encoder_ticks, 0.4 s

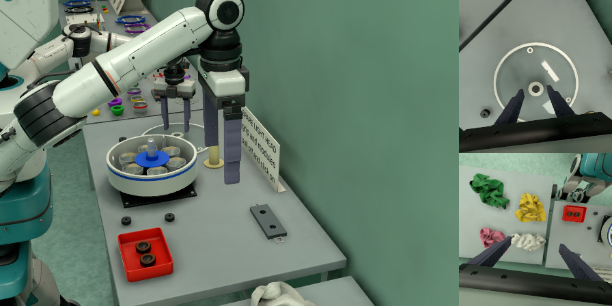R joints 145 43 -126 57 -61 115 -172, 462 -423 404, 0 0 -100, 0 100 0, 128. L joints 101 54 -116 65 -77 78 70, 536 462 48, -1 0 -100, 88 -47 0, 62. Torso joints 363. Camera 246 -1251 866, 24 85 -47, 96 -27 0
3699,2541,619,2697,1350,3360,90,128,3199,2665,727,2786,1177,2934,2842,62,363

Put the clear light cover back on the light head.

3699,2541,619,2697,1350,3360,90,128,3196,2667,727,2791,1174,2928,2846,62,363
